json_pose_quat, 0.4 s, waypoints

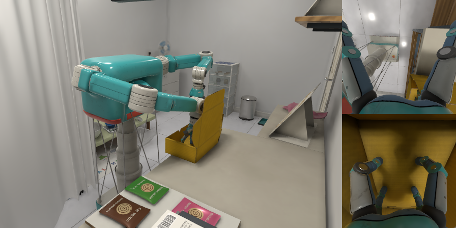R 450 -4 815, 0 0 -100, -69 72 0, 89, tips 0 -51 123, 51 0 123, 0 51 123, -51 0 123. L 308 268 914, -9 8 -99, 69 73 -1, 126, tips 0 101 103, 101 0 103, 0 -102 103, -99 0 106. Base. Camera 857 -855 1327, -51 79 -34, 84 55 2
{"right": {"position": [0.450, -0.004, 0.815], "rotation": [0.002, -0.373, 0.928, 0.001], "gripper": 0.089, "thumb": [0.000, -0.051, 0.123], "index": [0.051, 0.000, 0.123], "middle": [0.000, 0.051, 0.123], "ring": [-0.051, 0.000, 0.123]}, "left": {"position": [0.308, 0.268, 0.914], "rotation": [0.057, -0.369, -0.928, -0.019], "gripper": 0.126, "thumb": [0.000, 0.101, 0.103], "index": [0.101, 0.000, 0.103], "middle": [0.000, -0.102, 0.103], "ring": [-0.099, 0.000, 0.106]}, "base": [0.000, 0.000, 0.000]}

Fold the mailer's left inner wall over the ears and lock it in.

{"right": {"position": [0.448, -0.004, 0.807], "rotation": [0.000, -0.373, 0.928, 0.000], "gripper": 0.088, "index": [0.052, 0.000, 0.124], "middle": [0.000, 0.051, 0.124], "ring": [-0.053, 0.000, 0.124]}, "left": {"position": [0.309, 0.265, 0.915], "rotation": [0.053, -0.369, -0.928, -0.018], "thumb": [0.000, 0.101, 0.104], "index": [0.102, 0.000, 0.103], "middle": [0.000, -0.101, 0.103], "ring": [-0.106, 0.000, 0.097]}}
